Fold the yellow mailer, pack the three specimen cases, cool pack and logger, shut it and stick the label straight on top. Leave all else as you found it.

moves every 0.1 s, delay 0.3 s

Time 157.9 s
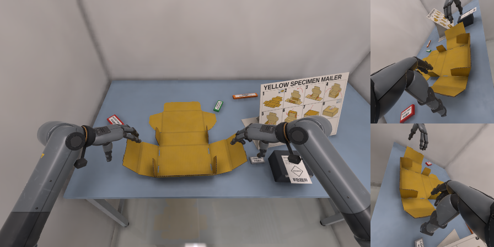C551 R557639336490599506417488555094t517490623i529605624m506595625r484590623e605607237 L444639333509599509425513436096t516513622i529394623m506393625r482393621e408615231 E500550

R496500501500499500500t500502501i499493502m500496500r500500499 L503500503499502500500t500497501i499507501m500503500r500503500
R479504506500492499500t500508501i499491501m500489499r501493499 L515503520496511501500t500492502i499512501m500508500r501508500
R460509511499485497500t500512502r501489500 L527507538493521502500t500489502i499514501m500511500r501512500e501493569
R452512515499482496500t500506501i500496500m500496500r500496500 L532508548491526502500t500489501i499512500m500511500r501512500e509487583
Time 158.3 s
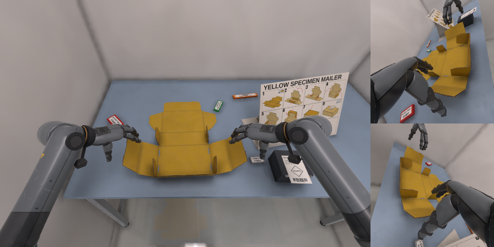C550 R555639337490599506416488553096t517488622i529602625m506601625r482604621e605607238 L445639335509599507422511438096t517512622i529399624m506395625r482395621e408615233 E500550

R451512515499482497500i500497500r500496500 L534508549491527502500t500488500i499512500m500511500r501512500e518480584
R452510512499482497500m500499500 L533507545492527502500t500490500i499512500m500512500r501512500e527473579
R454508510499483497500t500501499 L531507540493525501500t500490500i499512500m500512500r501512500
R454509510500483497500t499500500 L524519530495518501500t500489500i499510500m500512500r501512500
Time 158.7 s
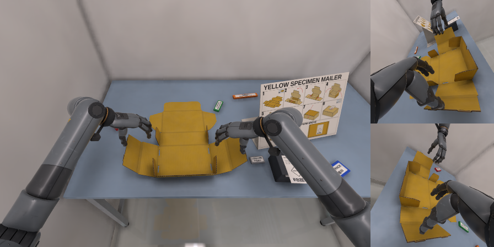C551 R534644341494600502405494529082t517497624i528595625m506595625r483595621e600608253 L459643353506599490404503471067t517497624i527416625m506409625r484411621e412609264 E500550

R453511512500483497500t500505501i500497500m500498500 L515534519498510501500t500490500i500505500m500512500r501511500
R457520511499485498500t500501500i500501500m500500501 L506537509499505501500t500491500i500503500m500505500r500505500
R467531508499488499500t500504500i500498500m500499500 L500528503t500497500m500505500r500504500
R481542503500493499500t500507501i500496501m500498500 L499521500t500497499i500505499m500502499
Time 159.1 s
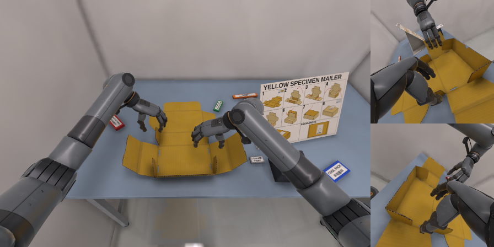C551 R516648346498600501400498507079t517498624i528593625m506594624r483594621e587608272 L467651365502598482400501494044t517486624i526427625m506423625r485424621e426598289 E500550

R494547500t500508501i500495501 L500518499t500499500i500501500m500502500
R501539499t500498499i500502500m500502500 L500512499t500498500i500501500m500501500
R503527499 L501506500t501491499i500503500m500503500
R501519500m500502500 Lt500499500i500499500m500501500
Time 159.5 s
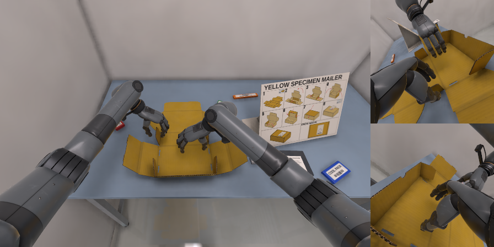C551 R507665348501600499400501495069t517505625i527589626m506592625r483594621e578608278 L468661366501598482400500496036t517481624i526430624m506427624r485428621e431597292 E500550

R500518499 Lt499500500
R499511499 Lt499502500
R501508499 L499500500
Rm500502501
